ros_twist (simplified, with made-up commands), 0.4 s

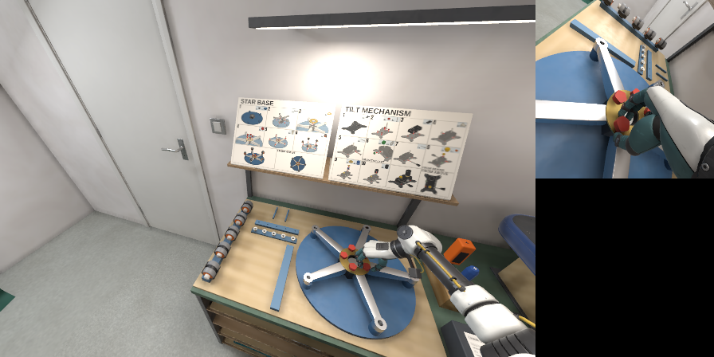R 380 -490 114, 0 0 -100, 65 76 0, 28, tips 15 26 124, 23 68 125, 6 68 125, -10 41 66, -22 39 60. Base. Head -13 35. Camera 77 -26 817, 80 -18 -58, -22 -98 0

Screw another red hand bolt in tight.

twist: {linear: {x: 0.006, y: 0.002, z: -0.002}, angular: {x: 0.02, y: 0.01, z: 0.56}}
gripper: {position: 0.003}
thumb: {thumb_x: 0.013, thumb_y: 0.105, thumb_z: -0.052}
index: {index_x: -0.007, index_y: -0.054, index_z: -0.021}
middle: {middle_x: -0.003, middle_y: -0.053, middle_z: -0.024}
ring: {ring_x: 0.000, ring_y: 0.000, ring_z: -0.012}
little: {little_x: 0.003, little_y: 0.002, little_z: -0.012}
cmd_vel: {linear: {x: 0.000, y: 0.000}, angular: {z: -0.002}}
head: {pan: 0.00, tilt: 0.00}
